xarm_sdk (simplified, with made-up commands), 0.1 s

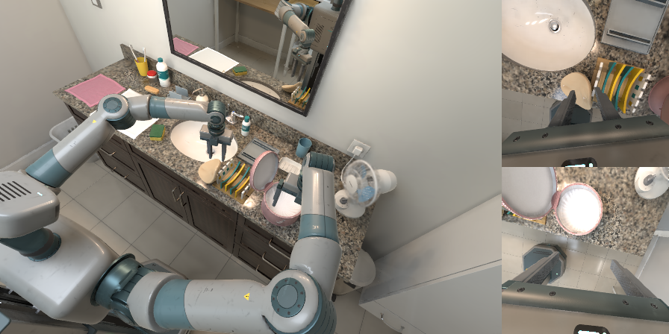R 509 -513 253, 0 0 -100, 0 -100 0, 128. L 665 -112 136, 0 0 -100, 26 -97 0, 48. Base. Camera 77 -474 984, 58 19 -80, 44 -89 10
right.set_servo_cartesian([509.3, -513.4, 253.0, -179.9, 0.1, 0.0])
right.set_gripper_position(850)
left.set_servo_cartesian([665.0, -111.6, 136.1, 179.9, 0.0, 15.2])
left.set_gripper_position(319)
base.move(0.0, 0.0, 0.0)

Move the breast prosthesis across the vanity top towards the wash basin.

right.set_servo_cartesian([509.4, -513.3, 252.9, -179.9, 0.1, 0.0])
left.set_servo_cartesian([664.0, -112.6, 114.1, 179.9, 0.0, 11.2])
left.set_gripper_position(293)
